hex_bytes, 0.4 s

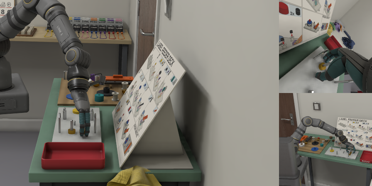R -141 517 1287, -1 100 0, 18 0 -98, 45, tips 13 10 104, 20 70 105, 5 65 105. Base. Camera 541, 1 29 96, 100 -5 0

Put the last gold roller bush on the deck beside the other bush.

7F980362180080080081680680B80C8007EE80A8007EE7FF800800800
